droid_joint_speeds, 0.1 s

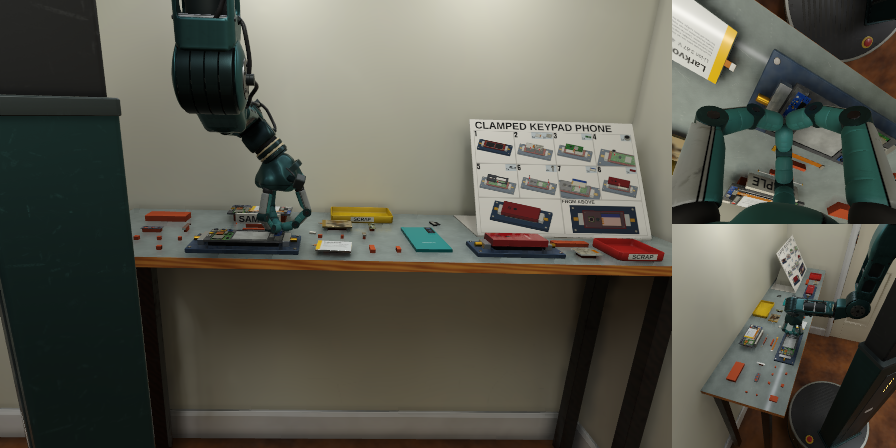R joints -52 -4 89 -40 -88 -85, 299 162 34, 0 -1 -100, -76 65 -1, 5, tips 0 -10 136, 10 6 137, -9 5 137. Torso joints 790. Base. Camera -186 -543 296, 65 71 -28, 75 -67 3

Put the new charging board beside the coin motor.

[-0.02, 0.02, -0.11, 0.00, 0.06, 0.08, 1.00, 0.000, 0.000, 0.000, 0.000, -0.010, -0.010, 0.000, 0.000, 0.000, 0.000, 0.000, 0.000, 0.00]
